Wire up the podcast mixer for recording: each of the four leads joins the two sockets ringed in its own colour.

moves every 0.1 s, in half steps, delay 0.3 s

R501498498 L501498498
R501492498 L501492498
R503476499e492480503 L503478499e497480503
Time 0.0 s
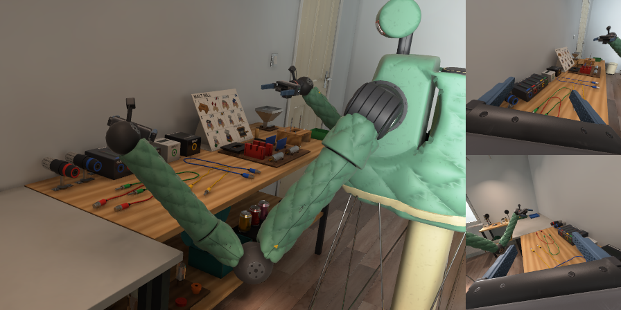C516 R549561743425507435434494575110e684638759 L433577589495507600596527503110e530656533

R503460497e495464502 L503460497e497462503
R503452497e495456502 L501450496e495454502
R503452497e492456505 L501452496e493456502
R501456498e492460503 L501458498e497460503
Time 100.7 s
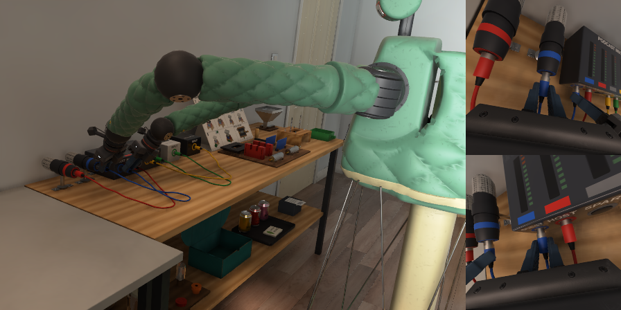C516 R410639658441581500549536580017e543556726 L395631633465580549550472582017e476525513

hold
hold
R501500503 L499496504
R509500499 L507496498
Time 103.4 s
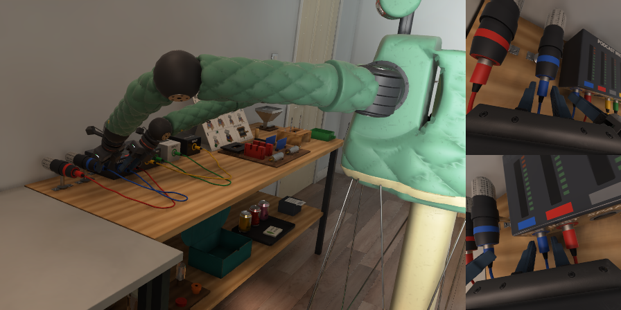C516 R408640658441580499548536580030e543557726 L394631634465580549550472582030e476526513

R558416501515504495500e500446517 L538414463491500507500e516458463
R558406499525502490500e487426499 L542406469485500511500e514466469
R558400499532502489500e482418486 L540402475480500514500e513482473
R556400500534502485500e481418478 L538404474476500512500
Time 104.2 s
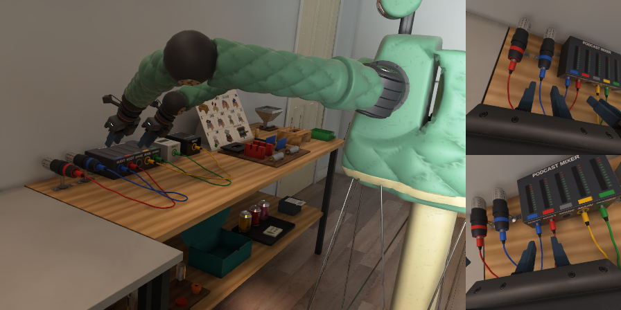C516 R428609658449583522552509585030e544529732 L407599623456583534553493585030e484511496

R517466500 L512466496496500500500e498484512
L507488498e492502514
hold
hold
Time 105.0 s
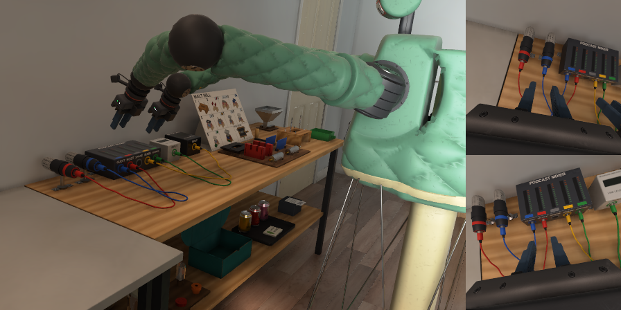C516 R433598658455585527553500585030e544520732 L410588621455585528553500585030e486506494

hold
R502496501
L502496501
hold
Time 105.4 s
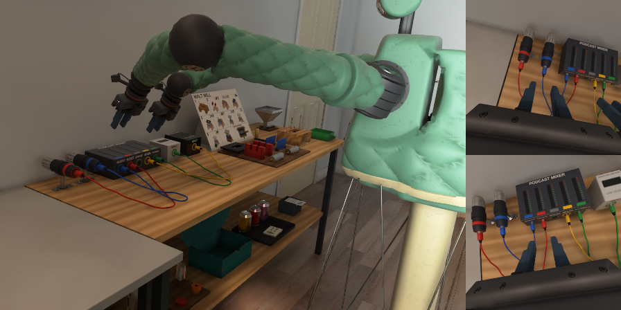C516 R434597658455585527553500585030e544520732 L410587621455585528553500585030e486506494

hold
hold
hold
hold
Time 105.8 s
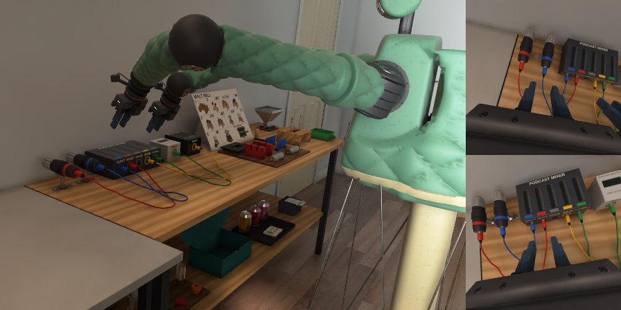C516 R434597658455585527553500585030e544520732 L410587621455585528553500585030e486506494

hold
hold
hold
hold
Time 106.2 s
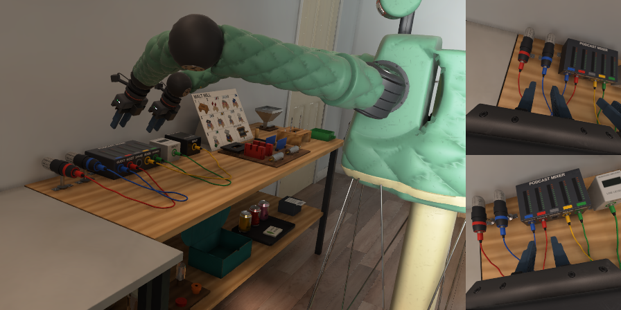C516 R434597658455585527553500585030e544520732 L410587621455585528553500585030e486506494

done
